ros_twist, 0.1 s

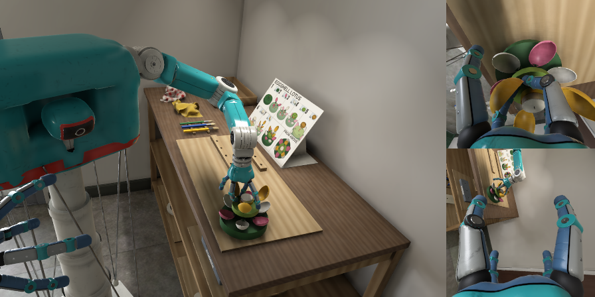R 490 -176 429, -7 97 -24, 92 15 37, 126, tips 0 -73 123, 72 0 123, 0 72 123, -72 0 123. L 358 401 103, 7 -3 -100, -6 100 -3, 14, tips 0 12 122, 76 0 121, 0 -15 123, -76 0 121. Base. Camera 863 -262 769, -58 64 -51, 71 70 8

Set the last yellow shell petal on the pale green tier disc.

right_twist: {linear: {x: 0.000, y: 0.000, z: 0.000}, angular: {x: 0.00, y: 0.00, z: 0.00}}
right_gripper: {position: 0.126}
right_thumb: {thumb_x: 0.000, thumb_y: 0.000, thumb_z: 0.000}
right_index: {index_x: 0.000, index_y: 0.000, index_z: 0.000}
right_middle: {middle_x: 0.000, middle_y: 0.000, middle_z: 0.000}
right_ring: {ring_x: 0.000, ring_y: 0.000, ring_z: 0.000}
left_twist: {linear: {x: 0.008, y: -0.004, z: 0.088}, angular: {x: 0.00, y: 0.00, z: 0.00}}
left_gripper: {position: 0.041}
left_thumb: {thumb_x: 0.000, thumb_y: 0.057, thumb_z: -0.002}
left_index: {index_x: 0.052, index_y: 0.000, index_z: -0.031}
left_middle: {middle_x: 0.000, middle_y: -0.046, middle_z: -0.002}
left_ring: {ring_x: -0.032, ring_y: 0.000, ring_z: -0.021}
cmd_vel: {linear: {x: 0.000, y: 0.000}, angular: {z: 0.00}}
